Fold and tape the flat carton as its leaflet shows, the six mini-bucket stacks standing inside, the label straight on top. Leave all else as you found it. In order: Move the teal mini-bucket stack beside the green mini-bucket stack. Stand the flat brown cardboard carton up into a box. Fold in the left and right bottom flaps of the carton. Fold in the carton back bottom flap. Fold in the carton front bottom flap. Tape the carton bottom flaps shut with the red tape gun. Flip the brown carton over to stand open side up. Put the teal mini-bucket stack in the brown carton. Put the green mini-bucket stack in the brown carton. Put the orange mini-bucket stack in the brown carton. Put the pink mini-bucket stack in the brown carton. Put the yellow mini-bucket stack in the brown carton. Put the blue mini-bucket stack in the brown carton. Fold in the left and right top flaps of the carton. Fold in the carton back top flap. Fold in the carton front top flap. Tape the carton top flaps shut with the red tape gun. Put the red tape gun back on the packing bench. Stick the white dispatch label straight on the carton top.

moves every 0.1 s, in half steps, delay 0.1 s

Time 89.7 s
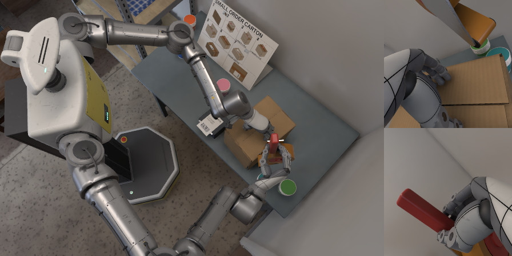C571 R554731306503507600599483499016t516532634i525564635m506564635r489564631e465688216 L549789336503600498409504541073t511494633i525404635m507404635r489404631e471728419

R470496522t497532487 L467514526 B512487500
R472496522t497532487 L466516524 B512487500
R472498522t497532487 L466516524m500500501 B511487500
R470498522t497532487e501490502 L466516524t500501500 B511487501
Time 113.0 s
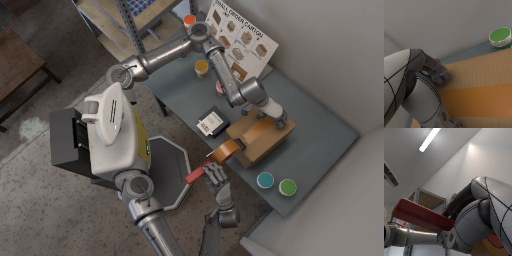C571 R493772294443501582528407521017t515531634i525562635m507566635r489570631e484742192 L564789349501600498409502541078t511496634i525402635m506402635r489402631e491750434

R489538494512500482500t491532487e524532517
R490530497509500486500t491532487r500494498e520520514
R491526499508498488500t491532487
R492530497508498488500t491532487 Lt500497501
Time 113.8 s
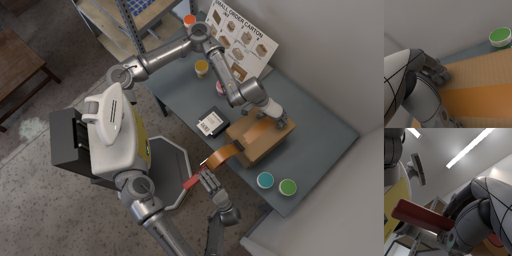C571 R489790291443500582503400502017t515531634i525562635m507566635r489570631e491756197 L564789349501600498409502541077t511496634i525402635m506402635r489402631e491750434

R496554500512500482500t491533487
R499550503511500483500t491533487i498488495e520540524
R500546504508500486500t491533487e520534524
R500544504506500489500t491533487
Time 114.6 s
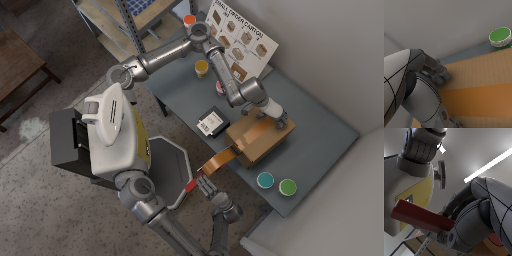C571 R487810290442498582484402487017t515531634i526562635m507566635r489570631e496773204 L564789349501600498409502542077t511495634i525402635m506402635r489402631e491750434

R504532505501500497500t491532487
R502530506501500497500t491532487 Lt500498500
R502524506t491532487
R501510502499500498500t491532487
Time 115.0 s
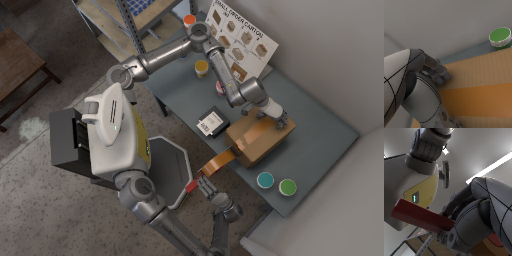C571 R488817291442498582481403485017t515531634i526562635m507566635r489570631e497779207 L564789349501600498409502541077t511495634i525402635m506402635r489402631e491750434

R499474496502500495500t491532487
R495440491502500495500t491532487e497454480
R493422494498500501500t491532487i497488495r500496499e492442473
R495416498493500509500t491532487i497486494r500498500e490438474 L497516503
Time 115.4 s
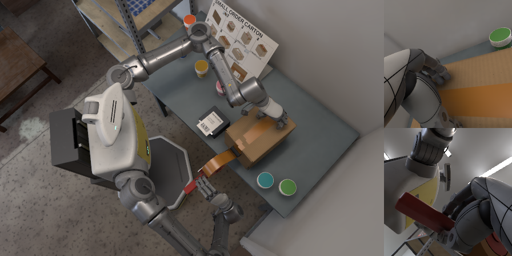C571 R487811289442499582479404484016t516532633i526564635m506565635r489566630e496775205 L564789349501600498409502541077t511496634i525402635m506402635r489402631e491750435

R500418500488500518500t491531488i497484494
R503422503483500524500t491531487i498483493
R507424508480500527500t491531487r500499500
R513426510480500527500t491531487
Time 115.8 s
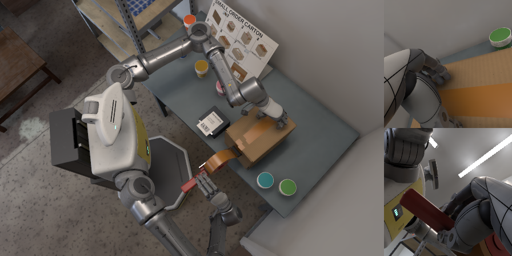C571 R487795289442500582494400496016t516532633i525565635m506564635r489565630e493762199 L564789349501600498409502541077t511496634i525402635m506402635r489402631e491750435

R517428515482502526500t491531487
R522430517482502526500t491531488r500499500 Lt500498501m500500501
R525432520482500526500t491531488e488452492
R528434523482500526500t491531488m500491496e492452497
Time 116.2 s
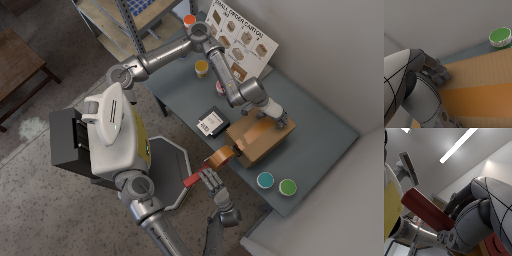C571 R491780292442501582515402512016t516532633i526565635m506563635r489564630e488751195 L564789349501600498409502541077t511496634i525402635m506402635r489402631e491750435

R532438528481502524500t491532488m500492496r500499500
R536442531481502524500t491532488
R540446532481502524500t491532487
R543450533481502524500t491532487r500499500 Lm500499500
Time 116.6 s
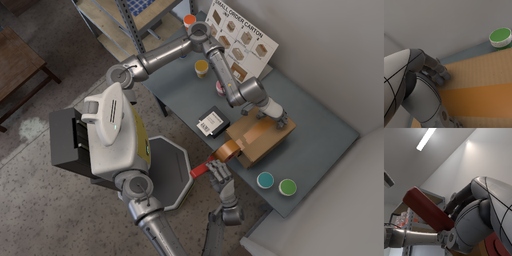C571 R498767298442502581534410527017t515531633i526565636m506563634r489563630e486741194 L564789349501600498409502541077t511495634i525402635m506403636r489402631e491750435

R544454537481502524500t491532488i497482493
R545458538480502525500t491532488m500493497
R547462540481502524500t491532487r500499500 Lm500499499
R547468538483502524500t491532487
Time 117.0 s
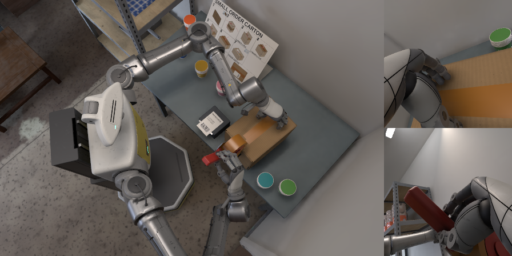C571 R508758305441503581551424540017t515531634i526566636m507563634r489562630e486735194 L564789349501600498409502541077t511495634i525402635m506403636r489402631e491750434

R540476532486502518500t491532487m500494497e515480516 Lt500499500
R524482517490502513500t491532487i497481492r500499500
R488484475493502505500t491532487
R462482442498502501500t491533487m500495498 Lm500501500
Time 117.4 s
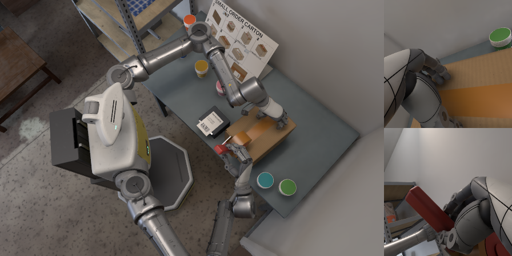C571 R515754310441503581562438548017t515531633i525566636m507563634r489561630e487731197 L564789349501600498409501541078t511496634i525402635m506402635r489402631e491750434

R467486453t491532487r500499500
Rt491532487r500498500
R499500503t491532487
Rt491532487
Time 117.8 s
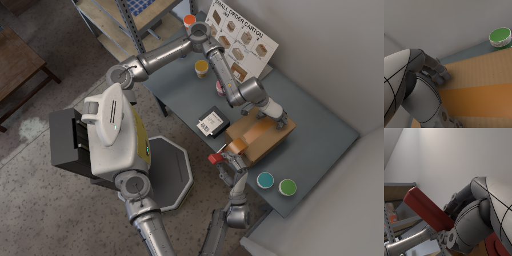C571 R510752302442504581563438547017t515531633i525565635m507563634r489561630e477728191 L564789349501600498409502542077t511496634i525402635m506403635r489402631e491750435

Rt491532487r500497499
Rt491532487
Rt491532487
R498498501t491532487 Lt500498500
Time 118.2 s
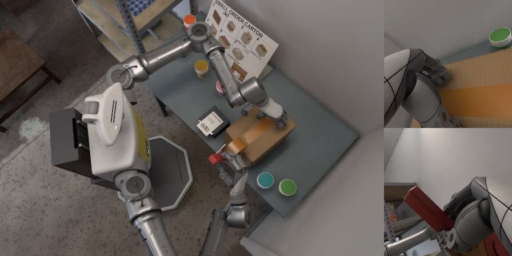C571 R510752302442504581562438547017t515531633i525565635m507563634r489561631e477729191 L564789349501600498409502541078t511496634i525402635m506403635r489402631e491750434

Rt491532487
Rt491532487 Lt500497500
Rt491532487r500497499
Rt491532488 Lm500500501
R494488500501500497500t491532488 Lt500497501
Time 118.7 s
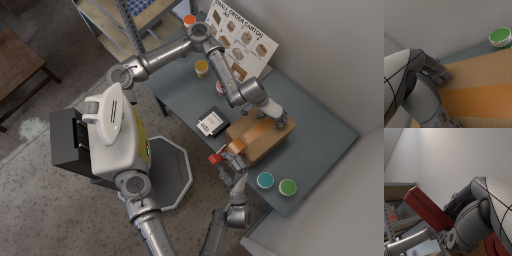C571 R510752302442504581562438548017t515531633i525565635m507563634r489561630e477729191 L564789349501600498409502541078t511496633i525402635m506403635r489402631e491750434

R489476500504500494500t491532488
R482462498506500489500t491532487
R476450499509502484500t491532487 Lm500499500
R477448502511502483500t491533487r500497499
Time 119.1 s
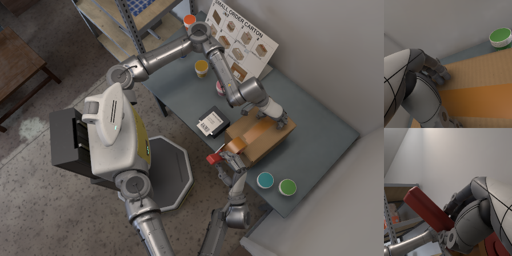C571 R508748301442504581560435546017t515531633i525565635m507563634r489560630e475728190 L564789349501600498409502541077t511496634i525402635m506403636r489402631e491750435

R488456507511502483500t491532487m499495498
R506470515509500486500t491532487
R519484523506500489500t491532487
R534498532505500492500t491532487r500496498e554500529
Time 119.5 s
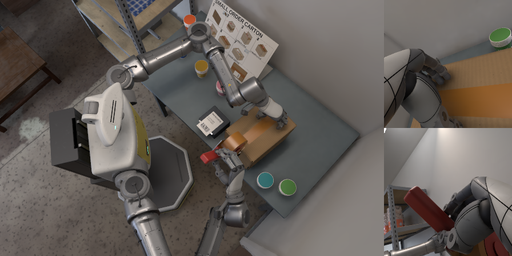C571 R506739302443505582553426541017t515531633i525565635m507563634r489560631e473726189 L564789349501600498409502541077t511496634i525402635m506402635r489402631e491750434

R542508537506500493500t491532487
R540512536506500493500t491532487
R532510528t491532487r500497499
R517510517t491532487
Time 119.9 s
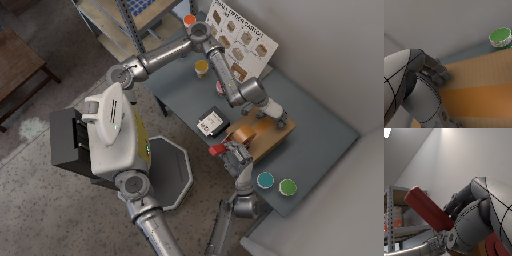C571 R514741309443505582549422539017t515531633i525565635m507563634r489559630e485727196 L564789349501600498409502541078t511496634i525402635m506402635r489402631e491750434

R505512509499502503500t491532487 Lt501496501
R499516503496502506500t491532487
R498518501493500509500t491532487i497481492
R501516502488500513500t491532487r500496498
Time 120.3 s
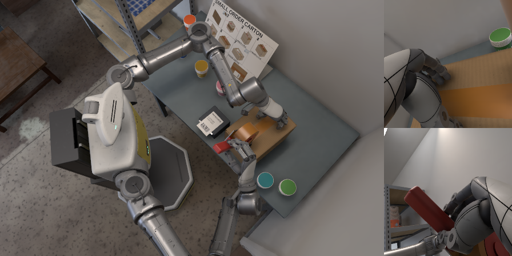C571 R517744311444505582551423539017t515531633i525565635m507563634r489560630e488729197 L564789349501600498409502541077t511496634i525402635m506402635r489402631e491750434

R501508504486500518500t491532487m500495498
R501502504484500519500t491532487i498483493
R501500502484500519500t491532487i499484494
R498500501486500518500t492532487r499492496
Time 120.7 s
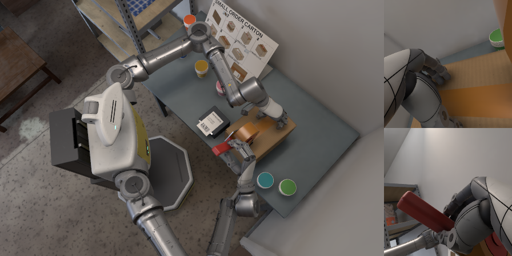C571 R517746312443506582559434546017t515531633i524563634m507564635r489564631e486728196 L564789349501600498409502541077t511495634i525402635m506402635r489402631e491750434

R499500503489500515500t492533487i498486495 Lt500497500
R496500501491500510500t492533487i497488495
R495500498t492533487 Lm500501500
R489500494t492533487
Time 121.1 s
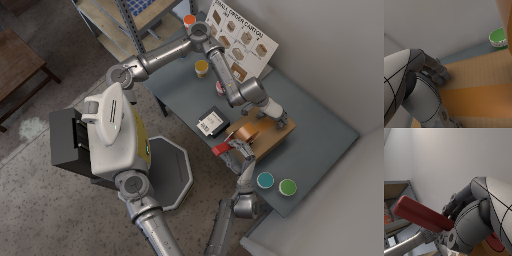C571 R517746311442506581565443551017t515530634i525562634m507565635r489567632e483726195 L564789349501600498409502541077t511496634i525402635m506402635r489402631e491750434

R486500492497500503500t492533487
R484498491t492533487
R484498491t492533487r500489495
R483500489498500505500t492533487
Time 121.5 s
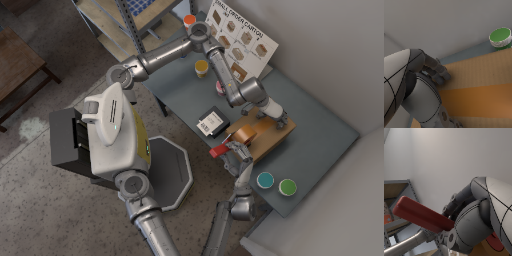C571 R514746309442507581565443551017t515530634i525562634m507565635r489567632e480726193 L564789349501600498409502541077t511496634i525402635m506402635r489402631e491750434

R483500489t492533487
R483498489497500503500t492533487r500490496
R484498491t492533487
R486500492495500504500t492533487
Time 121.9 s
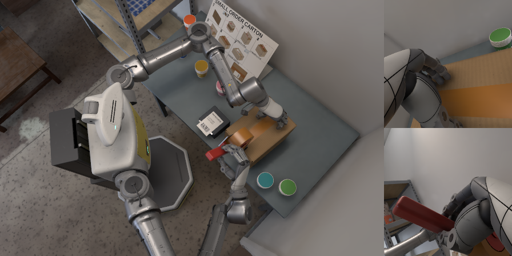C571 R511745307442506581566444551017t515530634i525562634m507565635r489567631e476726191 L564789349501600498409502541077t511496634i525402635m506402635r489402631e491750434

R489500494t492533487
Rt492533488
Rt492532488
Rt492532488i498481493r500497499 Lm501500500
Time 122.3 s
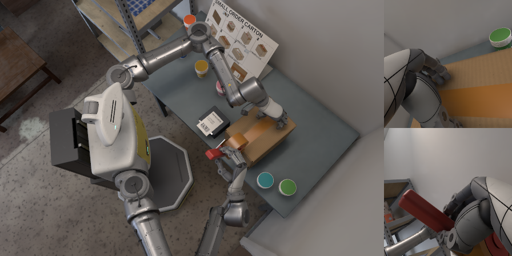C571 R509746305442507582567446551017t515531633i524566635m507563635r489560629e473725189 L564789349501600498409502541077t511496634i525402635m506402635r489402631e491750434

Rt492532487i498479492
R496496501t492531487i498480492m500495498r500498499
Rt492532487
R498496501t492532487
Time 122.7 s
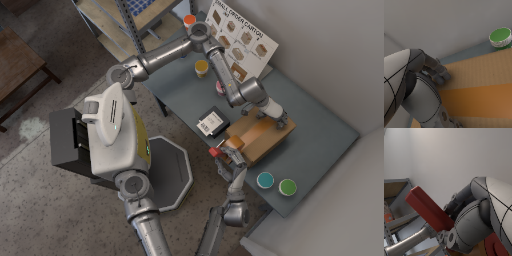C571 R509746305442507581567447552017t515531633i525566636m507564635r489560629e473725189 L564789349501600498409502541077t511496634i525402635m507403635r489402631e491750434

R496488500506500493500t492532488
R493476498513500484500t492532488 Lm499500500
R490466497519498478500t492532487e511494506
R493464498522498474500t492532487
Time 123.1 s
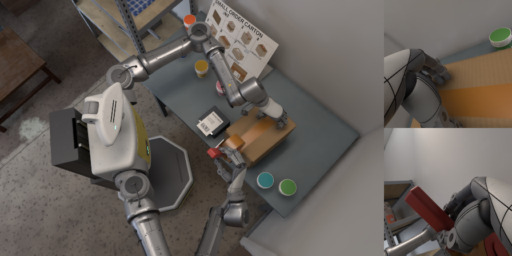C571 R508743304443506582564441550017t515531634i525566635m507564635r489560629e472725189 L564789349501600498409502541077t511496634i525402635m507402635r489402631e491750434

R507480508523498472500t492532487
R520500518522500472500t492532487
R526512522517500478500t492532487
R521514520513500484500t492532487r500498500
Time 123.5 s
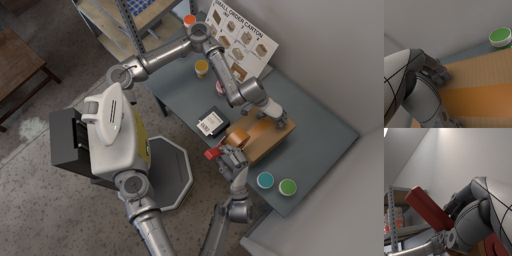C571 R509739305443505582551423539017t515531633i525566635m507564635r489560629e479726193 L564789349501600498409502541077t511496634i525402635m506402635r489402631e491750434

R509514512506500493500t492532487
R500516504499500503500t492532487
R494518500493500509500t492532487
R493518498490500513500t492532487r500497499 Lm501499500
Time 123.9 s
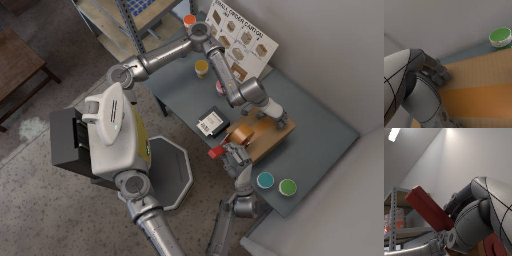C571 R512743308443504582547419536017t515531633i525566636m507564635r489560629e485728196 L564789349501600498409502541077t511496634i525402635m506403635r489402631e491750434

R495512498487500516500t492532487
R497506499484500519500t492532488i497482493
R496502500483500522500t492532487r500495498
R494502500485500521500t492532487i496484494 Lm499500500
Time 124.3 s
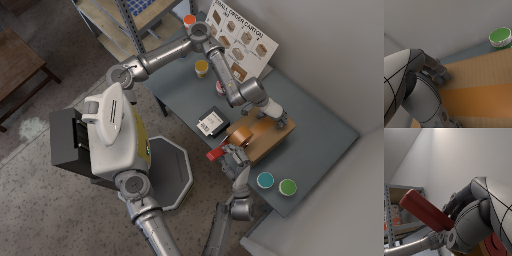C571 R511746307442504582556429543017t515531634i526564635m508564635r489563630e482728194 L564789349501600498409502541077t511496634i525402635m507402635r489402631e491750434

R493500498487500516500t492532487i496486494
R492500497490500513500t492532487r500492496
Rt492532488r500491496
Rt492532488
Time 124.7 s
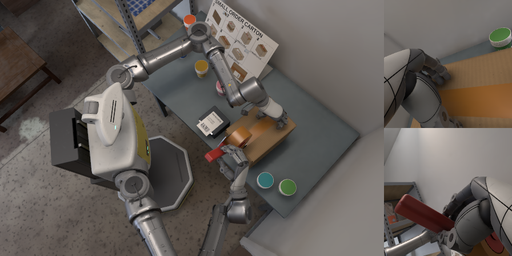C571 R510746306442505581563440549017t515531634i524562634m508565635r489567631e477726191 L564789349501600498409502541077t511496634i525402635m506402635r489402631e491750434

Rt492532488r500491496
R498500501497500503500t492533487
Rt492533487
Rt492533487i499487495r500492497
R498502501498500501500t492533487 Lm501500500
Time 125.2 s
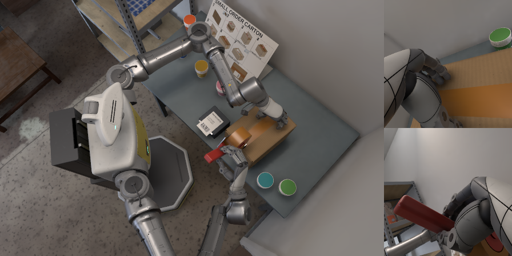C571 R510746306442505581564441549017t515531634i524562634m508565635r490567630e477726191 L564789349501600498409502541077t511496634i525402635m506402635r489402631e491750434

R490512497500502496500t492533487
R479522491504504488500t492532488i497488496
R469532482512502480500t492532488
R460540475517500476500t492532487e503514497
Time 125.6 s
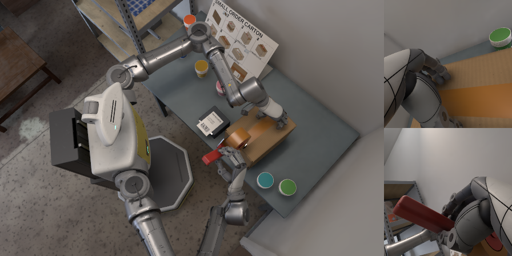C571 R508749305443507582561437547017t515531634i526562634m508565635r490567630e476727190 L564789349501600498409502541077t511496634i525402635m507402635r489402631e491750434

R461546472519500476500t492533487i498488495r499491496 Lm499500500
R463548476519498476500t492533487
R466552479519498476500t492533487
R471552479519498476500t492533487r499492497
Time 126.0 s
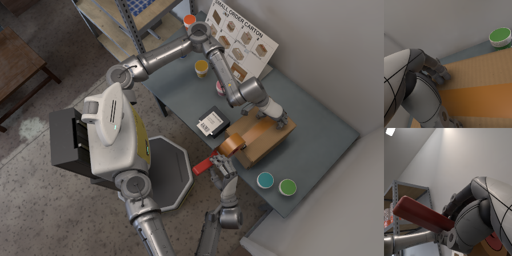C571 R500758299445505583548420536017t515531634i525562635m508565635r490567630e477731190 L564789349501600498409502541077t511496634i525402635m506402635r489402631e491750434

R471554481519498476500t492533487
R475556484519498476500t492533487
R477558485517498476500t492533488i498489496e534538517
R480556488515498477500t492533488
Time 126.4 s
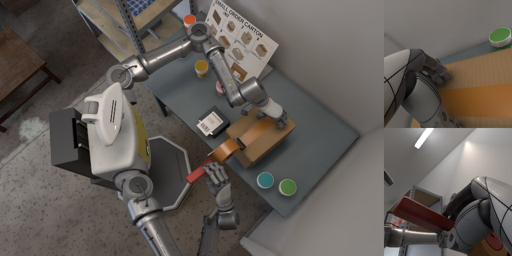C571 R494769294446503584531408523017t515531634i525562635m508565635r489568630e482739191 L564789349501600498409502541077t511496634i525402635m506402635r489402631e491750434

R486546492512498482500t492533488
R490536495509498486500t492533487
R490530497508500488500t492533487r500491496
R490530497508500488500t492533487
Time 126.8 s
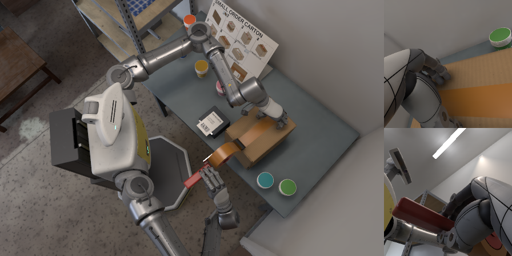C571 R491780292446502584516402512017t515530634i526561635m508565635r489568630e487746194 L564789349501600498409502541077t511496634i525402635m506402635r489402631e491750434

R490542495511500485500t492533487
R487552494514498482500t492533487r499492497
R490556495514498482500t493533487
R492554497512500482500t493533487e524544523
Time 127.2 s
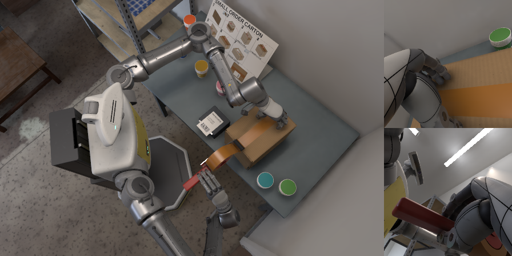C571 R489788290446500584504400502017t515530634i526561635m508565635r490568630e491754197 L564789349501600498409502541077t511496634i525402635m506402635r489402631e491750434

R496552500511500485500t493533487
R499550503509500486500t493533487i497490496
R500548504508500488500t493533487
R501544504507500491500t493533487
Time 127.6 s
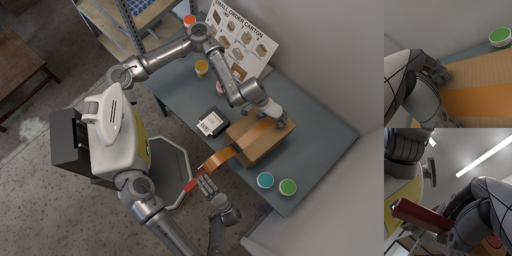C571 R488800289446498584490401492017t515530634i526561635m508565635r489569630e495764201 L564789349501600498409502541077t511495634i525402635m506402635r489402631e491750434

R501540504504500494500t493533487i498489496
R501536504501500497500t493533487
R502534506499500498500t493532487 Lt500498500
R502532506499500498500t493532487i498488495e511522517
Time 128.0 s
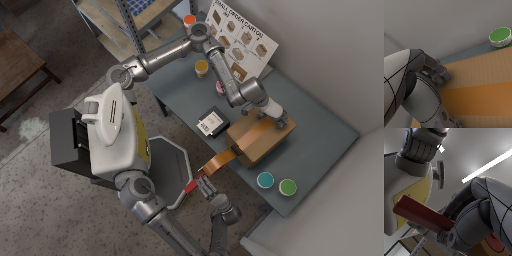C571 R487809289446497584484402486017t515531634i525562635m508565635r489567630e496771204 L564789349501600498409502542076t511494634i525402635m506402635r489402631e491750434

R504532505501500497500t493532487m499493497e512522519 Lt500499500
R504530505501500497500t493532488i498487495
R502524506501500497500t493532488 Lt500500501
R501508504500500496500t493532487
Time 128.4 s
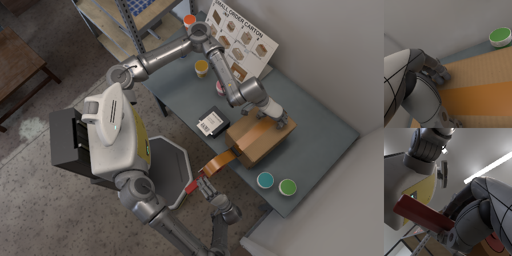C571 R488817289445497584482403485017t515531634i525563635m507565635r489567630e498777207 L564789349501600498409502542076t511494634i525402635m506402635r489402631e491750435

R499474496502500495500t493532487
R496442491504502494500t492532488
R493422492500502500500t492531487i498486494 Lt500501500
R494416496493500509500t492531488i498484494e487436471
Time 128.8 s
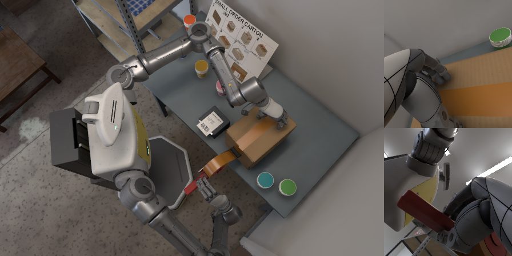C571 R487813288445497584479404483016t516532634i525564635m507564635r489564629e497774205 L564789349501600498409502542076t511495634i525402635m506402635r489402631e491750434

R498416501488500518500t492531488i498482493e489434476
R504420505483500524500t492531488
R507424508480500527500t492531488
R511426511480500527500t492531488
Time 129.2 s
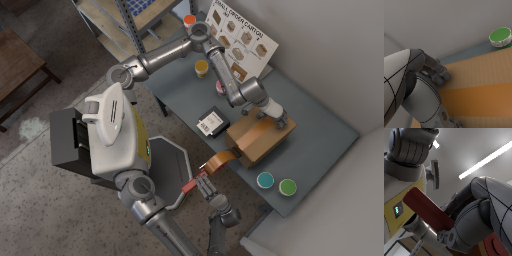C571 R487796288446499584491401493017t516532633i524565636m507564635r489562628e493760199 L564789349501600498409502541077t511496634i525402635m506402635r489402631e491750434

R516428513482500526500t492531488r500498500
R519430516482500526500t492531488
R525432520481502524500t492531488
R529436525480502525500t492531488r500497499e488454496
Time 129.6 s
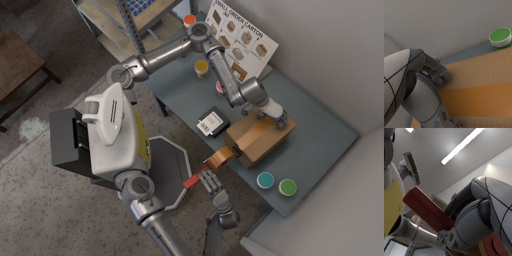C571 R490781291445501583512401509017t516532633i524565636m507564635r489562628e488748195 L564789349501600498409502542077t511496634i525402635m506402635r489402631e491750434

R532438528480502527500t491531488e491456499
R538440531480502527500t491531488
R538444532482502526500t491531488
R541448534481502524500t491531488
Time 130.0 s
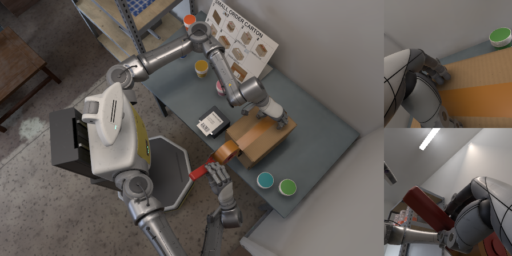C571 R498769296445504583531408525017t516532633i524565636m507564635r489562628e485739193 L564789349501600498409502542077t511496634i525402635m506402635r489402631e491750434

R543454535481502524500t491531488i498481492
R547458538480502525500t491531488
R549462539480502525500t491531488
R547464540481502524500t491531488
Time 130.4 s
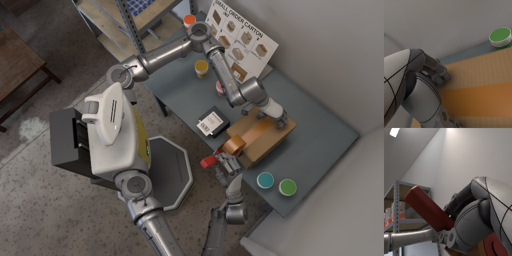C571 R507760304444505582549422538017t516532633i524566636m507564635r489561628e484733194 L564789349501600498409502542077t511496634i525402635m506402635r489402631e491750434

R538474532486502518500t491531488i498480492r501499500e515480516
R523482515490502513500t491531488e505482509
R490482474494502507500t491531488
R462482442497502503500t491531488
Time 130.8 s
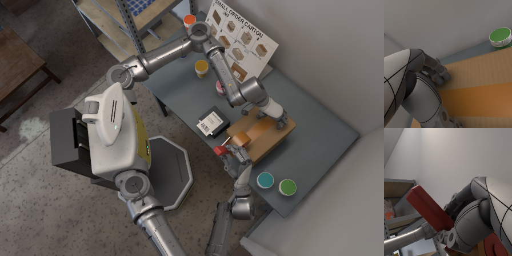C571 R515754309443507582560436548017t516532634i525566636m507564635r489561628e486728196 L564789349501600498409502542077t511496634i525402635m506402635r489402631e491750434

R468488455t491531488
R486494486t491531488 Lm501500500
Rt491531487
Rt491531488
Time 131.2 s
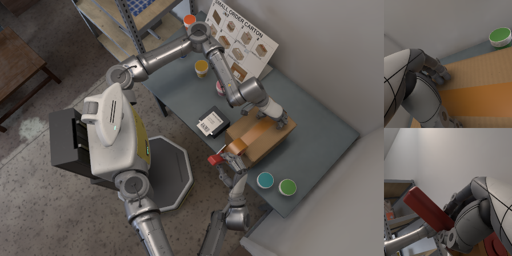C571 R510752301444507582563438548017t516532634i525565636m507564635r490562629e475726190 L564789349501600498409502542077t511496634i525402635m506402635r489402631e491750435

Rt491531488
R498498501t491531488 Lm499500500
Rt491531487e501508497
Rt491531487e500524496 Lt500499500
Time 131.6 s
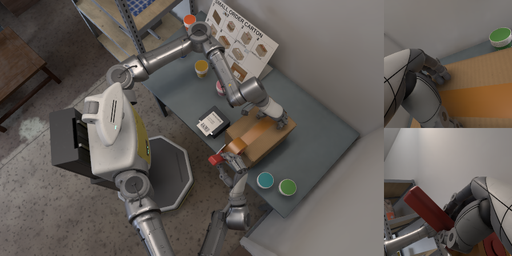C571 R510752301443507582562438548017t516532634i525565636m507564635r490562629e476726190 L564789349501600498409502541078t511496634i525402635m507402635r489402631e491750434

Rt491531488e496530491
R498498501502500499500t491531488e496532491
Rt491531488e496532491 Lt500498500
Rt491531488e497534493
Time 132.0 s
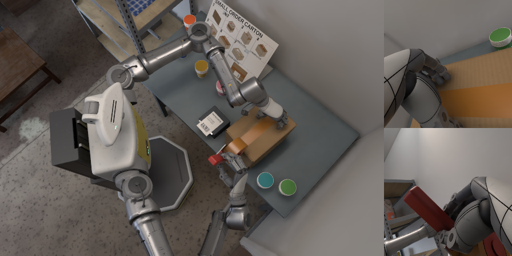C571 R510752301443507582562438548017t516532633i525565636m507564635r490562629e474732188 L564789349501600498409502541078t511497633i525402635m506402635r489402631e491750434

Rt491531488e494534490 Lt500498501m501500501
Rt491531488e495536491
Rt491531488e495538491 Lt500498501
Rt491531488e495544491
